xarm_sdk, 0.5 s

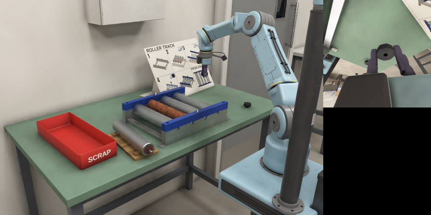R 632 -192 143, -1 -2 -100, 81 -58 0, 34. Base. Camera -399 951 589, 71 -59 -38, -64 -77 -1
arm.set_servo_cartesian([632.4, -192.2, 143.4, 179.8, 1.0, 54.4])
arm.set_gripper_position(401)
base.move(0.0, 0.0, 0.0)

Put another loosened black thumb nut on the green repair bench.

arm.set_servo_cartesian([624.6, -269.1, 64.7, 179.4, 1.0, 30.9])
arm.set_gripper_position(13)
base.move(0.0, 0.1, 0.0)
